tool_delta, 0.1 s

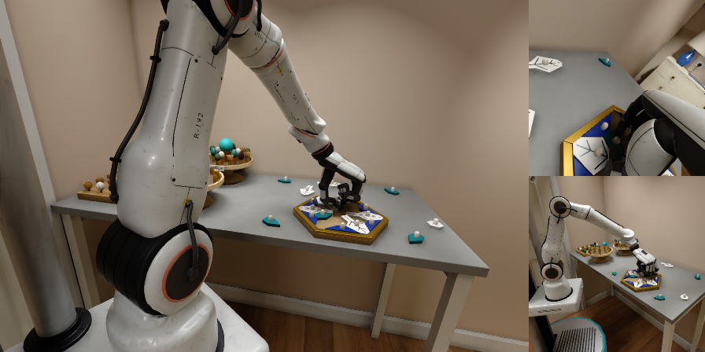R 252 336 726, 1 100 0, 99 -1 14, 7, tips 24 46 155, 26 87 157, 9 62 100, -14 58 89, -30 56 81. Base. Camera 361, 1 32 95, 100 -3 0

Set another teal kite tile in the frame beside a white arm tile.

R505503484500500500499t500501500i500501500m500500501r500500501l500500500 B500500500
